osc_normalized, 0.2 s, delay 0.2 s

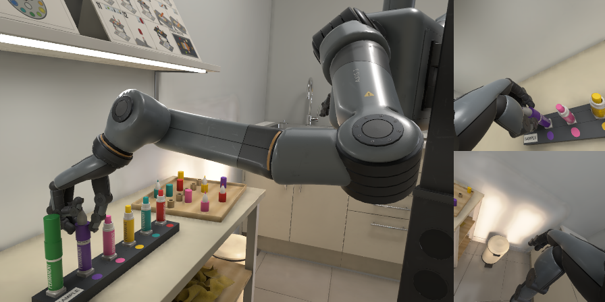R 380 -424 282, 0 -1 -100, 100 -1 0, 96, tips 17 -13 122, 29 106 123, 6 107 125, -18 107 121. L 320 607 118, -1 0 -100, -73 -69 0, 19, tips 17 -30 123, 25 -66 124, 6 -65 124, -13 -41 66. Base. Camera -230 813 358, 69 -70 -18, -71 -71 4

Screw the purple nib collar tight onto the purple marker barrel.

[0.000, 0.000, 0.000, 0.000, 0.000, 0.000, -1.00, 0.000, 0.000, 0.000, 0.000, 0.000, 0.000, 0.000, 0.000, 0.000, 0.000, 0.000, 0.000, -0.005, 0.000, -0.004, -0.009, 0.013, -0.561, 0.97, 0.000, 0.000, 0.000, 0.000, 0.000, 0.000, 0.000, 0.000, 0.000, 0.000, 0.000, -0.009, 0.000, 0.000, 0.000]
